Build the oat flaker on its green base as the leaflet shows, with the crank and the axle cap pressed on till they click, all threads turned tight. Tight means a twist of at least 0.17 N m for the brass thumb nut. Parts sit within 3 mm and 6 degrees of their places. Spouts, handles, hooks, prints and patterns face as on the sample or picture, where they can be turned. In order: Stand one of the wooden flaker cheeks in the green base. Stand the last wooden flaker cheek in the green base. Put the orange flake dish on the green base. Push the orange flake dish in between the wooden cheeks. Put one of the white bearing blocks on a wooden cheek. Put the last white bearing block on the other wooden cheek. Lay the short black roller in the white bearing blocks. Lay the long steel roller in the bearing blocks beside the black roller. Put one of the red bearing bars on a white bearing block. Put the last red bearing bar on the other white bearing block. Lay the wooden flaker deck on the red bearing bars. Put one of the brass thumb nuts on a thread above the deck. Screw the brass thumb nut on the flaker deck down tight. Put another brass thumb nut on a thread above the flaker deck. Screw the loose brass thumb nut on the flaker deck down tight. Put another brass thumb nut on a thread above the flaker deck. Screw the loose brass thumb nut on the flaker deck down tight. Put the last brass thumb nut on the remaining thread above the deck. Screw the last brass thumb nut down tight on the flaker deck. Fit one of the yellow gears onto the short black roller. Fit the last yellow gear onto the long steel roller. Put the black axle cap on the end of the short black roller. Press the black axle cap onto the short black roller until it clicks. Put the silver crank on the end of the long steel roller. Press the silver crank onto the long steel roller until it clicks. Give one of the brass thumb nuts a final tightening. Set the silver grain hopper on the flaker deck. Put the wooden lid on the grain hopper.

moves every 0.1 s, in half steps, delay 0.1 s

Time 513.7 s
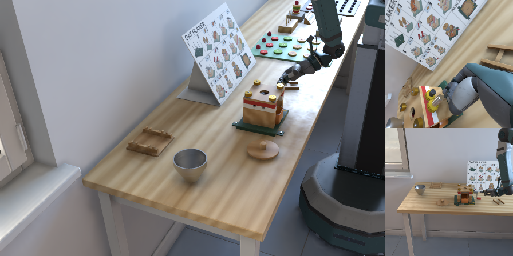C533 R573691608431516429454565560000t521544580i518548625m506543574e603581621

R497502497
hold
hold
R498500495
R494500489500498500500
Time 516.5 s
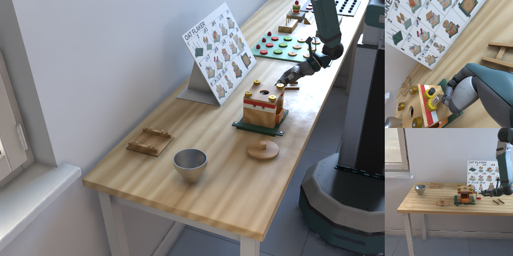C533 R572692607432517429454566560010t519536610i516574629m505546598e604581620

Rt499472500i504518496m500540508
Rm500518500
hold
Ri500502499
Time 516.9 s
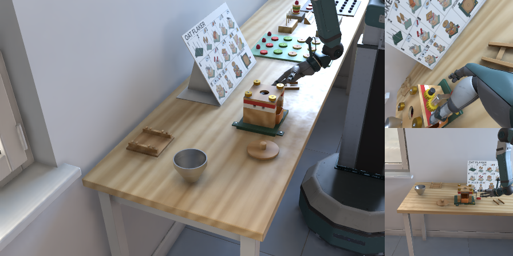C533 R572692607432517429454566560096t516489624i521604625m504603626e604581620

hold
R500492500t499511501i500492501m500492500
R498466499504498500500i500490500m500488500
R493442495511492500500t500514500m500488500
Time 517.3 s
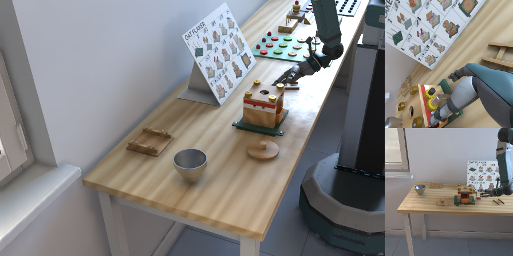C533 R572691607432517429454566560096t516491624i521600626m504604625e604580620

R486434487524484504500t500511500i500495498m500488500
R480438481535476504500t500512500i500493499m500488500
R478452480540472504500t500514500i500489500m500488500
R476464479540472504500t500512500i500488500m500488500
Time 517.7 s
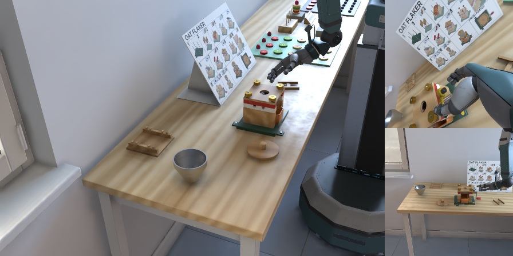C533 R570679605439528426446554564066t515507624i521590625m504588625e610563622

R475472476540470504500t500510500i500488500m500488500
R475478476539470506500t500509500i500488500m500489500
R477482477539470506500t500501500i500498500m500499500
R477484477539468506500i500498500m500498500
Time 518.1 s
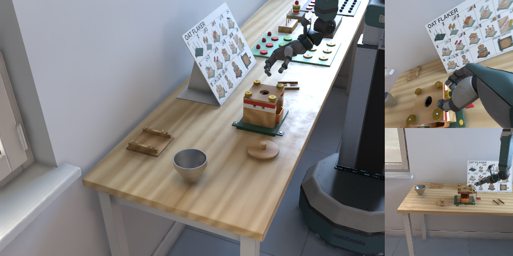C533 R565673600454549426431533564037t515521625i521574625m504573626e617553623

R477486477539468506500t500500499i500498500m500498500
R477488477537468505500t501508499i500493499m500495499
R477490477537468505500t500501500i500499500m500499500
R477490477537466505500t500505499i500496499m500498499
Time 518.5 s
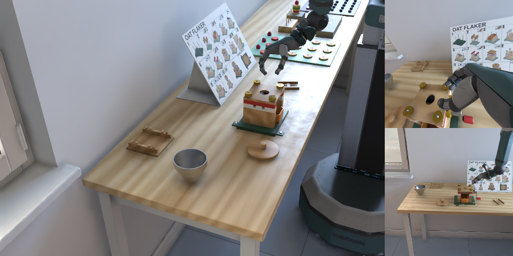C533 R561671596469568433416513552032t515523624i521570625m504570625e621548623

R480492476535466504500t500499500i500501500m500500501
R480494476535466504500t500505499i500496499m500498499
R478494475534466506500t501510498i500494499m500496499
R478494475534464506500t500499501i500501501m500499500
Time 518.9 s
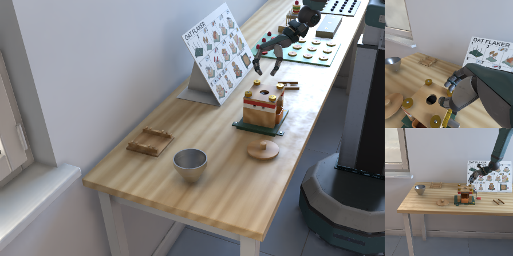C533 R556670591482584448405499531028t515526624i521568625m504569625e623546622

R479496474534464506500i500503501m500502501
R479496474534464506500
R480498476532464507500
R480498476532464507500
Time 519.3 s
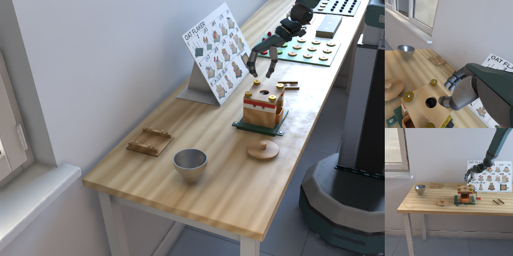C533 R552670587490594468401490503028t515526624i521568625m504568625e624546620

R480498474532464507500
R483498473532462507500
R482498475532462507500
R482500475532462507500
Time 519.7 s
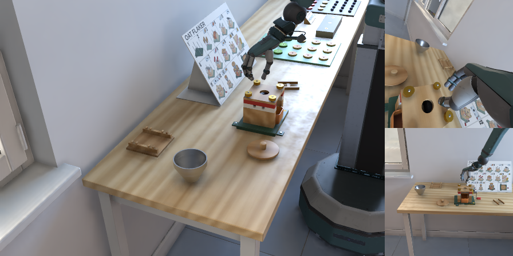C533 R548670582491599489405488473029t515525624i521569625m504569625e624547617

R482500475530462506500
R482502475530462506500
R482504475529462508500
R484510476527464507500
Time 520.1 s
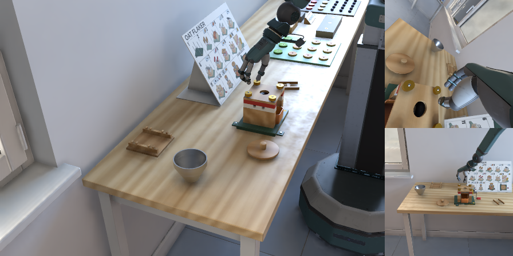C533 R544670578486599509417494445029t515525624i521569625m504569625e623550614

R486528481522470505500
R490546487516478504500
R496550494507488503500
R499542497
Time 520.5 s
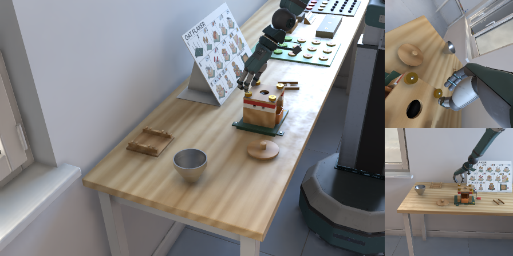C533 R540676575479595521432502427029t515525624i521569625m504569625e619556611

R501522498
hold
R502500501500500500500
hold
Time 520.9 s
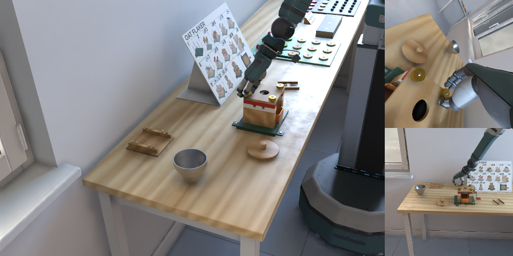C533 R540681574478595522433502426029t515525624i521569625m504569625e617560609

R500500500t500506500i500495500m500495500
hold
Rt500506500i500495500m500495500
Rt500500499i500495500m500495500
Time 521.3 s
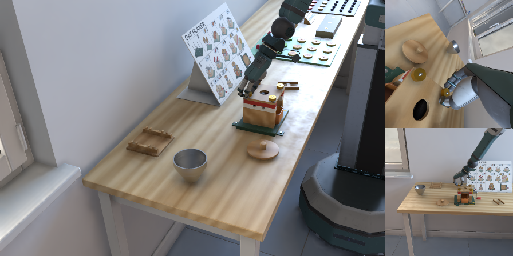C533 R540681574478595522433502426022t515527625i521564625m504565625e617560610

Rt500500499i500495500m500495500
Ri500499500m500494500
Ri500501500m500494500
Rt501504499i500497499m500499499
